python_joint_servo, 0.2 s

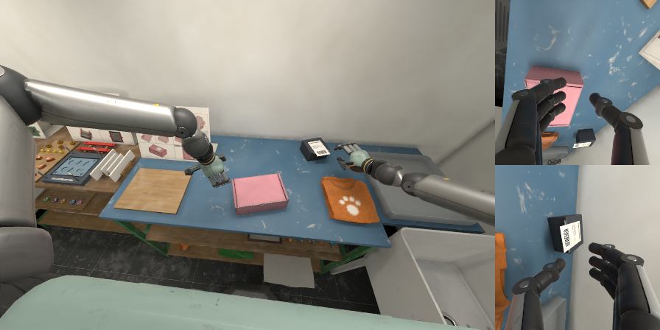R joints 77 65 -111 88 6 -6 88, 724 -367 984, 84 29 -46, 43 15 89, 36, tips 0 -28 145, 23 26 146, 0 26 146, -23 26 146. L joints 109 39 -124 114 -52 -6 5, 538 161 991, 25 -14 -96, 90 41 17, 37, tips 0 28 145, 23 -26 147, 0 -26 147, -23 -26 147. Torso joints 816. Base. Head 6 49. Camera 133 7 1540, 65 7 -76, 10 -99 0
right.servo_j([1.352, 1.133, -1.946, 1.541, 0.107, -0.098, 1.537])
right.gripper.move(0.036)
right.move_thumb(0.000, -0.028, 0.145)
right.move_index(0.023, 0.026, 0.146)
right.move_middle(0.000, 0.026, 0.146)
right.move_ring(-0.023, 0.026, 0.146)
left.servo_j([1.905, 0.689, -2.161, 1.997, -0.910, -0.113, 0.084])
left.gripper.move(0.037)
left.move_thumb(0.000, 0.028, 0.145)
left.move_index(0.023, -0.026, 0.147)
left.move_middle(0.000, -0.026, 0.147)
left.move_ring(-0.023, -0.026, 0.147)
torso.move(0.816)
base.move(0.000, 0.000, 0.000)
head.move(0.104, 0.854)

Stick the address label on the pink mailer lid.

right.servo_j([1.239, 1.047, -1.932, 1.417, 0.266, -0.069, 1.528])
right.gripper.move(0.031)
right.move_thumb(0.000, -0.025, 0.144)
right.move_index(0.023, 0.025, 0.146)
right.move_middle(0.000, 0.025, 0.146)
right.move_ring(-0.023, 0.025, 0.146)
left.servo_j([1.904, 0.688, -2.161, 1.994, -0.910, -0.112, 0.083])
left.gripper.move(0.036)
left.move_thumb(0.000, 0.028, 0.144)
left.move_ring(-0.023, -0.027, 0.147)
head.move(0.107, 0.854)
